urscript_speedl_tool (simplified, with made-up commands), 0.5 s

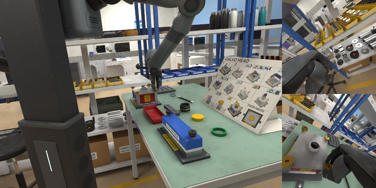R 66 272 1049, 1 100 -1, 22 1 98, 24, tips 20 26 123, 25 65 124, 6 69 125, -14 43 57. L -591 289 1116, 1 100 0, 46 -1 -89, 12, tips 16 -32 123, 25 -61 124, 6 -61 125, -13 -40 67. Base. Camera 377, -2 28 96, 100 8 0

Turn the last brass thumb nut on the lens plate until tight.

right: speedl(in_tool([0.000, -0.002, -0.001, -0.02, 0.00, -0.60]), a=5)
right: rq_move(187)
right: set_thumb([-0.003, -0.001, 0.002])
right: set_index([0.000, 0.004, 0.002])
right: set_middle([0.000, 0.000, 0.000])
right: set_ring([0.000, -0.002, 0.010])
left: speedl(in_tool([-0.001, -0.001, 0.000, 0.00, 0.00, 0.00]), a=5)
left: rq_move(222)
left: set_thumb([0.000, 0.000, 0.000])
left: set_index([0.000, 0.000, 0.000])
left: set_middle([0.000, 0.000, 0.000])
left: set_ring([0.000, 0.000, 0.000])
set_base([0.000, 0.000, 0.002])
